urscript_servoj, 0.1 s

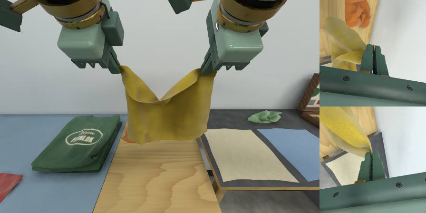R joints 150 33 -92 112 -119 110 -46, 476 -111 1244, 67 -1 -75, 75 0 67, 3. L joints 131 29 -69 111 138 -138 41, 475 106 1247, 67 0 -75, 75 0 67, 4. Torso joints 255. Base. Head 0 31. Camera 192 0 1312, 85 0 -52, 0 -100 0
servoj([2.6231, 0.5704, -1.6058, 1.9463, -2.0815, 1.9155, -0.8109]) # right
rq_move(249) # right
servoj([2.2863, 0.5097, -1.1965, 1.9331, 2.4045, -2.4077, 0.7176]) # left
rq_move(247) # left
set_torso([0.255])
set_base([0.000, 0.000, 0.0000])
set_head([-0.0005, 0.5483])

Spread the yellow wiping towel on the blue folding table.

rq_move(244) # right
rq_move(241) # left
